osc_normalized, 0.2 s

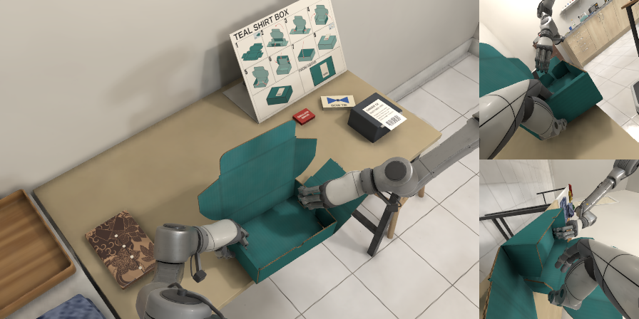R 606 -118 90, 73 0 -68, 11 99 11, 47, tips 13 19 134, 25 82 135, 6 82 135, -11 81 131. L 634 134 31, -2 -24 -97, 9 97 -24, 6, tips 17 -42 133, 25 -63 136, 7 -65 135, -11 -65 131. Base. Camera 151 529 1148, 49 -41 -77, -64 -77 1

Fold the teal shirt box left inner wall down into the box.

[-0.011, 0.009, 0.042, 0.089, 0.205, -0.003, -0.07, 0.003, 0.007, -0.001, 0.000, 0.000, 0.000, 0.000, 0.000, 0.000, 0.000, 0.000, 0.000, 0.000, 0.000, 0.000, 0.000, 0.000, 0.000, 0.99, 0.000, 0.000, 0.000, 0.000, 0.000, 0.000, 0.000, 0.000, 0.000, 0.000, 0.000, 0.000, 0.000, 0.000, 0.000]
